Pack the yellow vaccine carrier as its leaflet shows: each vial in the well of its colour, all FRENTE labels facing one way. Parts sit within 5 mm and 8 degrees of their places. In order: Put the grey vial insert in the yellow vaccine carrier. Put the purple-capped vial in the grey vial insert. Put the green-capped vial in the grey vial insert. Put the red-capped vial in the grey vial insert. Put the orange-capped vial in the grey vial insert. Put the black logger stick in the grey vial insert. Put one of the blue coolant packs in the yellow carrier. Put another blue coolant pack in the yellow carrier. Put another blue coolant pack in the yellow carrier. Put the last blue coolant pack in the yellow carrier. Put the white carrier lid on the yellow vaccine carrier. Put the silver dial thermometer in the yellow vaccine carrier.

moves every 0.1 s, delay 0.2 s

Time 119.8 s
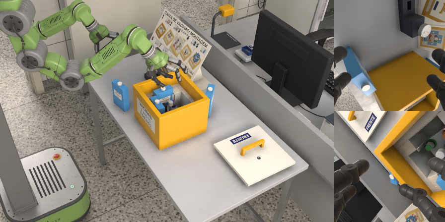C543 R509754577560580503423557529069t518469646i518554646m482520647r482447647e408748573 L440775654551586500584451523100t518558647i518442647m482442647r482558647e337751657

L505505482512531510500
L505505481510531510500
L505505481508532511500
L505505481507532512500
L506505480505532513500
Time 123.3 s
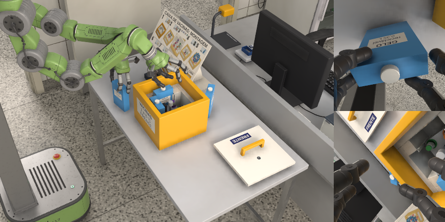C543 R509754577560580503423557529069t518469646i518554646m482520647r482447647e408748573 L448801623490599492544497410066t518555647i518473647m482452647r482527647e379730644

Lt500489500i500505498m500508500r500496498
Lt500483500i500509496m500515500r500491496
Lt500481499i500513494m500520499r500487494
Lt500485499
Lm500519498r500491496
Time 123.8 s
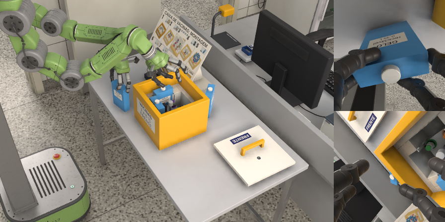C543 R509754577560580503423557529069t518469646i518554646m482520647r482447647e408748573 L448801623490599492544497410049t519548647i518483646m482454646r482516645e379730644

Lr500493497
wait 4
L497498501
hold
hold
Li500509497m500518499r500494498
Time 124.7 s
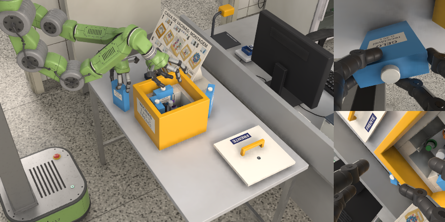C543 R509754577560580503423557529069t518469646i518554646m482520647r482447647e408748573 L448801623490599492544497410047t519548646i518484645m482454646r482514645e378730644

hold
L499497500
L498491500
L497482500
L498468500500495499500
L498455500500489499500
L498446500500480498500
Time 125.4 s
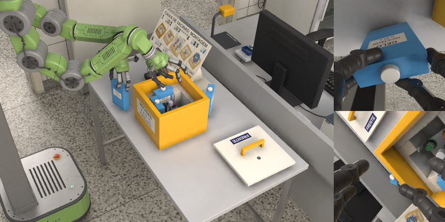C543 R509754577560580503423557529069t518469646i518554646m482520647r482447647e408748573 L448798623490599492544497410047t519548646i518484645m482454646r482514645e378730644

Re501501500 L497443500500474497500e494485501
Re502502500 L498442500501470497500e495483500
Re502502500 L498442500502469497500i501507497m501518498r501495498e498481498
Re502502500 L498443499502469498500e500479497
Re502502500 L498443499502470498500e502475496
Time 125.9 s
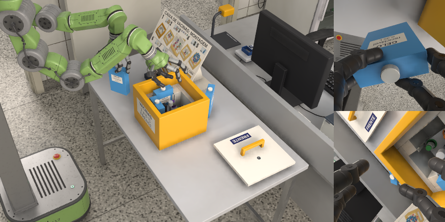C543 R509754577560580503423557529069t518469646i518554646m482520647r482447647e408748573 L447773623498599490572494431047t519547646i518485645m482454647r482514645e373724645

Re502502500 L499445499502474498500e503469495
Re502502500 L499450500502479499500e502463496
Re502502500 L498461500502487499500e501466497
Re502502500 L498473500501494500500e501476498
Re497497500 L498486500e503487499
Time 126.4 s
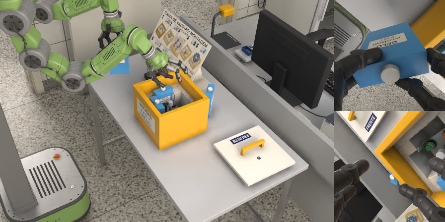C543 R509754577560580503423557529069t518469646i518554646m482520647r482447647e409749573 L447746622506600494596492472047t519547646i518485645m482454646r482514645e373712644

L498493500500499500500t499487499i501507498m501518498r501496499e502494500
hold
Re497497500
hold
hold
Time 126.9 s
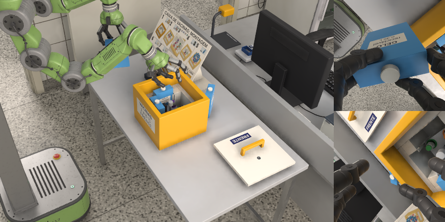C543 R509754577560580503423557529069t518469646i518554646m482520647r482447647e409749573 L447739622507600496597492478047t519548646i518485645m482454646r482514645e373705643

hold
B502496500
B505488500
Li501506498m501518498r501495499 B510478500
B514469500
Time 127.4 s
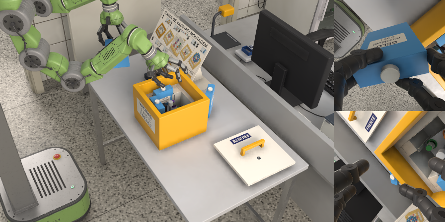C543 R510753577560580503423557529069t518469646i518554646m482520647r482447647e409749573 L447739622507600496597492478047t519548646i518485645m482454646r482514645e373705643

B518461500
L503500497 B520454500
B523449500
B525445500
B526442501
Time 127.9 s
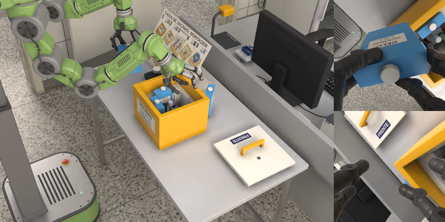C543 R524754567560580503423557529069t518469646i518554646m482520647r482447647e424749563 L462739612507600496597492478047t519547646i518485645m482454646r482514645e388705632

B526441501
B526442500
B525444500
B524447500
B522452500
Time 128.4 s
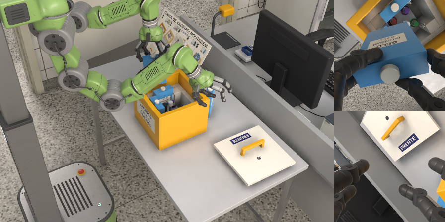C543 R553754546560580503423557529069t518469646i518554646m482520647r482447647e450749544 L491739591507600496597492478047t519547646i518485645m482454646r482514645e414705614

B519458500
B515466500
B511474500
B507483500
hold
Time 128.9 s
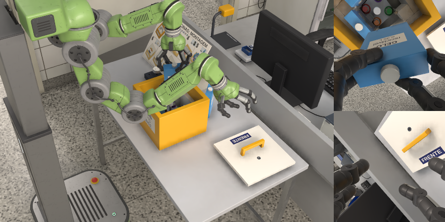C543 R573754532560580503423557529069t518469646i518554646m482520647r482447647e470749529 L511740577507600496597493478047t519547646i518485645m482454646r482514645e434705599

hold
hold
hold
hold
hold
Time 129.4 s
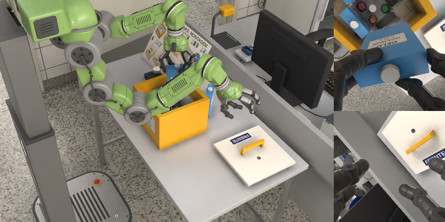C543 R574753531560580503423557529069t518469646i518554646m482520647r482447647e474749527 L512739576507600496597492478047t519547646i518485645m482454646r482514645e438705596

hold
hold
hold
hold
L497506501500497499500
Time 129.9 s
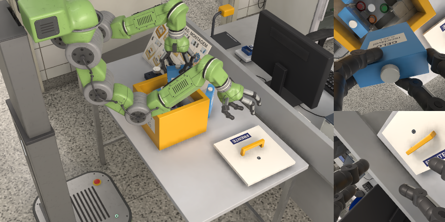C543 R575754530560580503423557529069t518469646i518554646m482520647r482447647e474749526 L513740575507600496597493478047t519547646i518485645m482454646r482514645e438705596

L499515499501492499500e500510499
Re501499500 L499527497502483499500e497517497
L499532497503476499500
L498538498503473499500
L498537499503475498500
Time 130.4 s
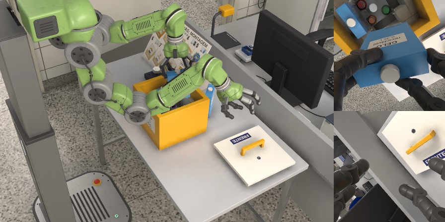C543 R575754530560580503423557529069t518469646i518554646m482520647r482447647e474749526 L513748575508600499600492494047t519547646i518485645m482454646r482514645e437709596

L498532500502484499500
L498522500501493499500
L498510500
L498503500
hold
